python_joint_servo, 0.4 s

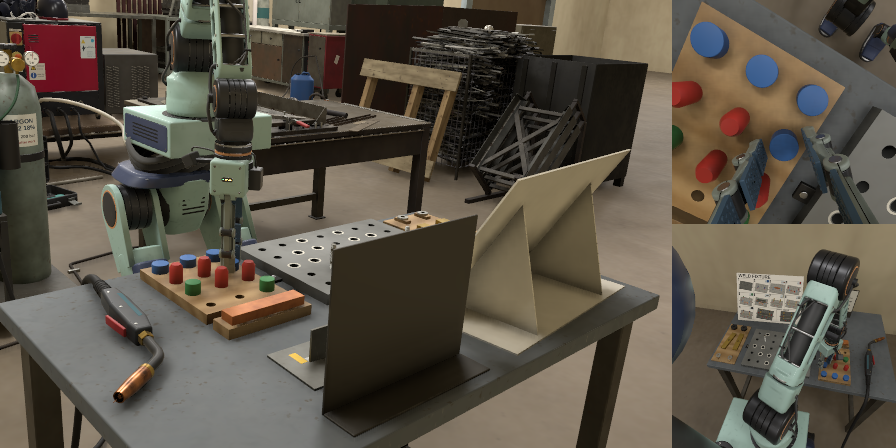R joints 22 39 -1 117 0 24 -68, 426 -168 44, 0 -1 -100, -70 71 0, 42. Torso joints 376. Base. Camera 1393 -827 488, -69 65 -31, 67 74 7
arm.servo_j([0.390, 0.682, -0.009, 2.036, 0.004, 0.420, -1.180])
arm.gripper.move(0.042)
torso.move(0.376)
base.move(0.000, 0.000, 0.000)

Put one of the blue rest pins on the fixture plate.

arm.gripper.move(0.002)
